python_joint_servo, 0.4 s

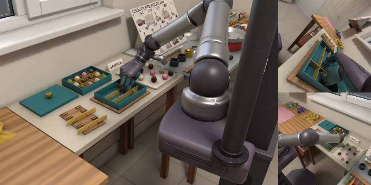R joints 74 66 47 89 2 55 -129, 472 -205 784, 24 11 -97, 14 98 14, 11, tips 15 34 124, 24 59 126, 7 59 125, -9 38 60, -21 38 55. Torso joints 631. Camera -114 718 1430, 42 -74 -52, -86 -50 2
arm.servo_j([1.297, 1.154, 0.813, 1.549, 0.026, 0.952, -2.258])
arm.gripper.move(0.011)
arm.move_thumb(0.015, 0.034, 0.124)
arm.move_index(0.024, 0.059, 0.126)
arm.move_middle(0.007, 0.059, 0.125)
arm.move_ring(-0.009, 0.038, 0.060)
arm.move_little(-0.021, 0.038, 0.055)
torso.move(0.631)

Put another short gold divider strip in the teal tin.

arm.servo_j([1.306, 1.116, 0.830, 1.560, 0.039, 0.972, -2.241])
arm.gripper.move(0.012)
arm.move_thumb(0.015, 0.033, 0.124)
arm.move_index(0.023, 0.060, 0.125)
arm.move_middle(0.006, 0.060, 0.125)
arm.move_ring(-0.009, 0.040, 0.065)
arm.move_little(-0.021, 0.038, 0.058)
